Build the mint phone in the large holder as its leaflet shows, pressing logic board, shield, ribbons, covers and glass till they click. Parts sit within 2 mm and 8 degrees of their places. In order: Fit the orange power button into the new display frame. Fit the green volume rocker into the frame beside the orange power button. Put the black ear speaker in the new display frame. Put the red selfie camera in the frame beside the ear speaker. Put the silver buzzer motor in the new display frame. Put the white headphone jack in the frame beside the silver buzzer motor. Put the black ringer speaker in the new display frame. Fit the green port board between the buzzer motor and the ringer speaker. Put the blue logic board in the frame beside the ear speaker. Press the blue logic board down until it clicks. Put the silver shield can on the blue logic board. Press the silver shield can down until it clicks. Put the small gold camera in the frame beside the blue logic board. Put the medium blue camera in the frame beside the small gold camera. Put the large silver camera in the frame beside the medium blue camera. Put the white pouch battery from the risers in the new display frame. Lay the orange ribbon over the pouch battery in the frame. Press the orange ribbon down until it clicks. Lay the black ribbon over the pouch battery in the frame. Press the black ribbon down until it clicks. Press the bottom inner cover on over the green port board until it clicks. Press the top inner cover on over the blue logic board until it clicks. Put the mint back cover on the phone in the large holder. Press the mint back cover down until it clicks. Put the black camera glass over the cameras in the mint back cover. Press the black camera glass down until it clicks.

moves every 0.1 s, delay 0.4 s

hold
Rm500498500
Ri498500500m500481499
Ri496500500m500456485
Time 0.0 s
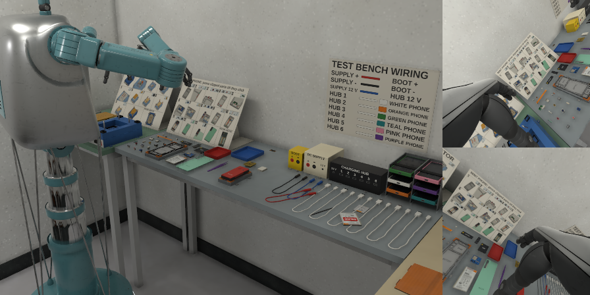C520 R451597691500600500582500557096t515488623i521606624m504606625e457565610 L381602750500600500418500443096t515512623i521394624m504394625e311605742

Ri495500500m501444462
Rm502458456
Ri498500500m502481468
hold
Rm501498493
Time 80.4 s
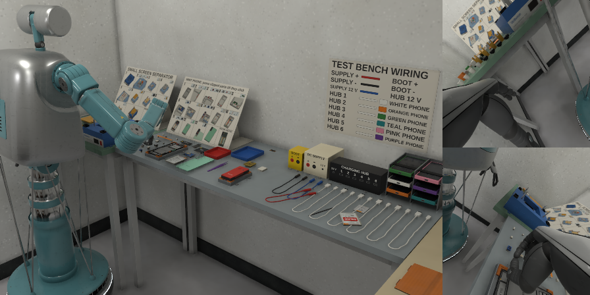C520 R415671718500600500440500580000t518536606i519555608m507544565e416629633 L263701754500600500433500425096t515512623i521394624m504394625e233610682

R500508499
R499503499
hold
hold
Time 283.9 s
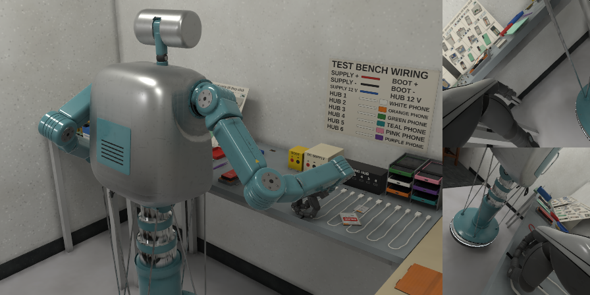C520 R564682577500600500426500567000t518538606i520551608m507544564e527631527 L394701669500600500433500426096t515512623i521394624m504394625e364610598

R500488500
R499486500
R500485500
R500488500
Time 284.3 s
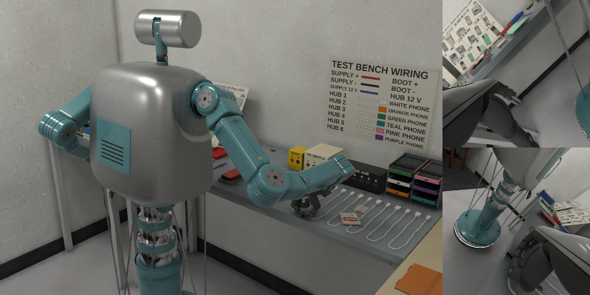C520 R564681577500600499423500564000t518538606i520551608m507544564e529628525 L395701669500600500433500426096t515512623i521394624m504394625e364610598

hold
R500499500
hold
hold
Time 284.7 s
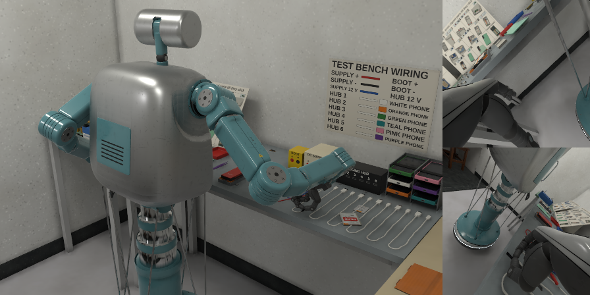C520 R564675577500600500424500564000t518538606i520551608m507544564e529625524 L394701669500600500433500426096t515512623i521394624m504394625e364610598

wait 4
B499505500
B499513500
B498523501
B496532501
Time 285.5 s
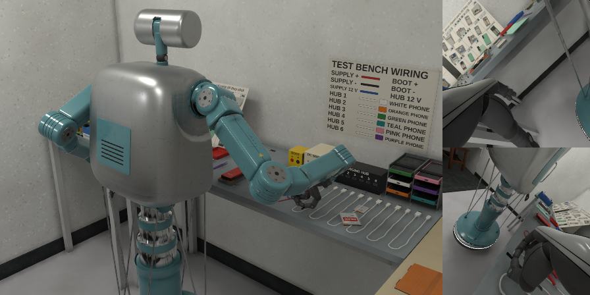C520 R564674577500600500424500564000t518538606i520551608m507544564e529625524 L394701669500600500433500426096t515512623i521394624m504394625e364610598

B495539501
B495546501
B494552501
B494558501
